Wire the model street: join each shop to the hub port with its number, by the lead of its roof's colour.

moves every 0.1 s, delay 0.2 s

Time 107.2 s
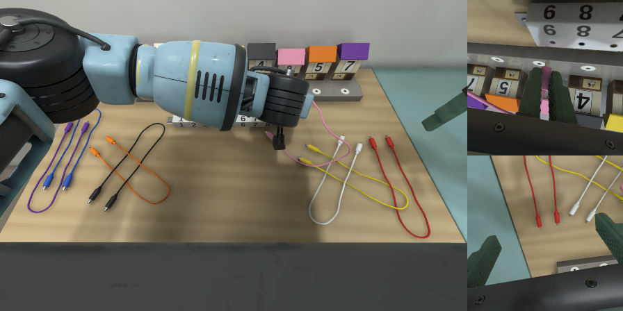C560 R596567304499600509400500492110e642537242 L532592345525567570406500534010e443538300 E500560

L498510500
L499511500
L500511500
L500509500
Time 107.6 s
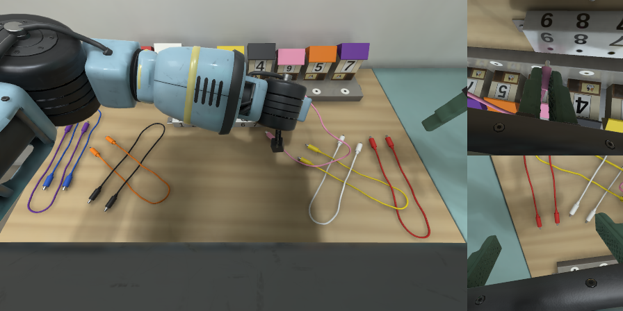C560 R596567304499600509400500492110e642537242 L531596345525567570406500534010e443540300 E500560

L500507500
L500507499
hold
hold
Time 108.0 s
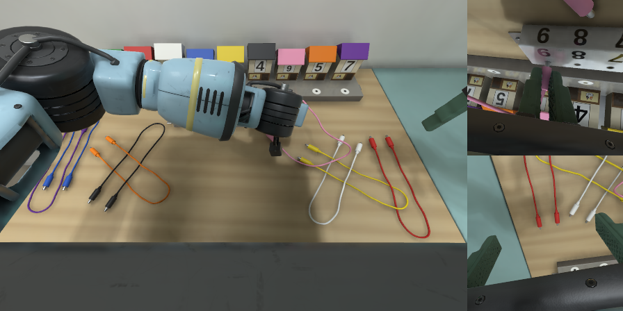C560 R596567304499600509400500492110e642537242 L531599345526567570406500534010e443543300 E500560

hold
L500509499e503501500
L500514499
L500517499
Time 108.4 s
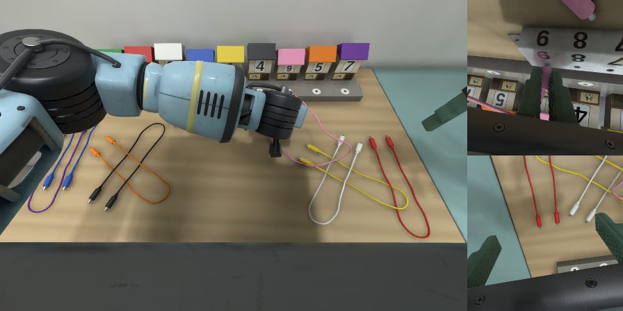C560 R596567304499600509400500492110e642537242 L531600345526566570406500534010e444543300 E500560

L500519499
L500520499
L500519499
L500515499
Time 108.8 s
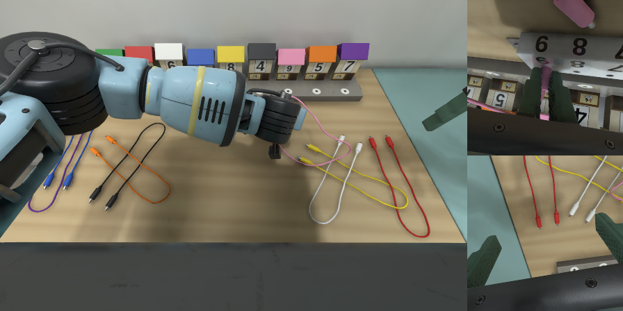C560 R596566304499600509400500492110e642537242 L531601346526564572406500534010e444544301 E500560

L500510499
L500505499
L500501499
L500500499
